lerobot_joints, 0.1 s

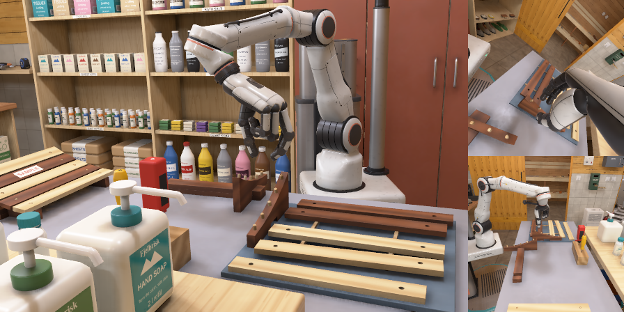R joints 46 15 84 -105 -121 106, 459 -259 177, 0 0 -100, 36 93 0, 33, tips 21 39 177, 33 93 178, 8 94 178, -14 57 94, -30 55 85. Torso joints 336. Base. Camera 1628 -311 483, -96 -2 -26, -1 100 -4
{"j1.pos": 46.4, "j2.pos": 14.6, "j3.pos": 83.6, "j4.pos": -105.2, "j5.pos": -121.4, "j6.pos": 106.4, "grip.pos": 24, "thumb_x.pos": 21.3, "thumb_y.pos": 39.4, "thumb_z.pos": 176.7, "index_x.pos": 33.4, "index_y.pos": 93.2, "index_z.pos": 178.1, "middle_x.pos": 8.4, "middle_y.pos": 93.9, "middle_z.pos": 178.3, "ring_x.pos": -14.1, "ring_y.pos": 57.2, "ring_z.pos": 93.7, "little_x.pos": -30.0, "little_y.pos": 55.3, "little_z.pos": 84.8, "t1.pos": 335.9, "forward.pos": 0.0, "left.pos": 0.0, "turn_left.pos": 0.0}

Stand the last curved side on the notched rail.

{"j1.pos": 43.1, "j2.pos": 21.8, "j3.pos": 77.9, "j4.pos": -103.7, "j5.pos": -126.0, "j6.pos": 116.6, "grip.pos": 24, "thumb_x.pos": 21.2, "thumb_y.pos": 39.5, "thumb_z.pos": 176.7, "index_x.pos": 33.3, "index_y.pos": 92.9, "index_z.pos": 178.1, "middle_x.pos": 8.4, "middle_y.pos": 94.0, "middle_z.pos": 178.2, "ring_x.pos": -14.2, "ring_y.pos": 57.2, "ring_z.pos": 93.0, "little_x.pos": -30.2, "little_y.pos": 55.8, "little_z.pos": 84.4, "t1.pos": 335.8, "forward.pos": 0.0, "left.pos": 0.1, "turn_left.pos": 0.0}
